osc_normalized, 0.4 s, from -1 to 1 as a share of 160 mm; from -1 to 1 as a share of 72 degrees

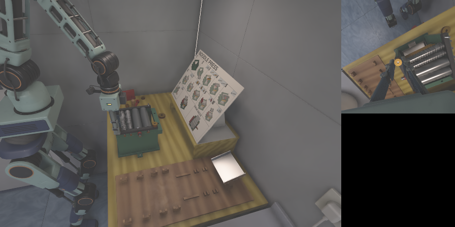R 364 -182 174, 0 0 -100, 22 98 0, 24. Base. Camera 403 -780 700, 24 75 -62, 96 -28 4

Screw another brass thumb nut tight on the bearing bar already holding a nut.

[0.003, 0.000, -0.001, 0.002, 0.000, -0.002, 0.44, 0.000, 0.000, 0.000]
